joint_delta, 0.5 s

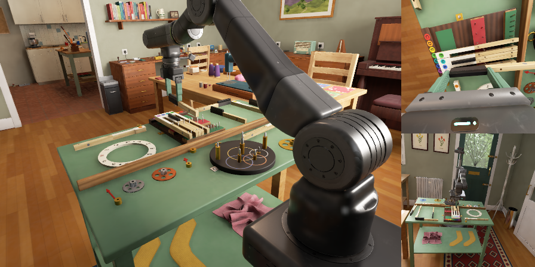R joints 1 60 35 -1 82 95, 771 -74 154, 3 -1 -100, -99 10 -4, 89. Torso joints 421. Base. Camera -115 415 410, 75 -52 -39, -58 -81 -4

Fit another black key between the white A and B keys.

R479548482502465468490 B500500500
